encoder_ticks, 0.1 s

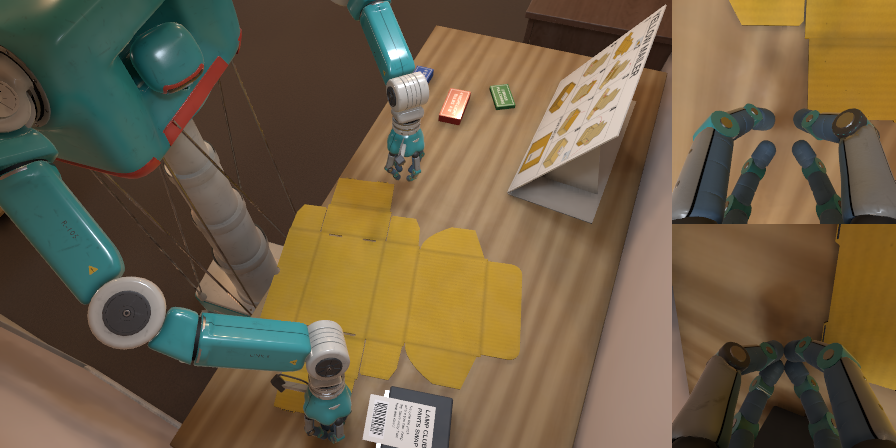R joints 42 35 -61 52 40 -71 -20, 504 -428 34, 6 -40 -91, 62 73 -29, 6, tips 0 -10 123, 9 0 123, 0 10 123, -9 0 123. L joints 52 31 -75 70 -110 60 -79, 476 155 66, 3 -17 -99, -61 -79 12, 25, tips 0 19 123, 19 0 123, 0 -19 123, -19 0 123. Torso joints 614. Base. Camera 665 -523 939, -28 47 -83, 93 35 -12
2529,2448,1359,2636,2502,1240,1816,6,0,-10,123,9,0,123,0,10,123,-9,0,123,2637,2398,1200,2844,794,2727,1153,25,0,19,123,19,0,123,0,-19,123,-19,0,123,614,0,0,2048

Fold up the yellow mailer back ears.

2530,2406,1356,2554,2495,1285,1799,6,0,-10,123,10,0,123,0,10,124,-10,0,123,2637,2398,1200,2845,794,2727,1154,24,0,19,123,19,0,123,0,-19,123,-19,0,123,614,0,0,2048
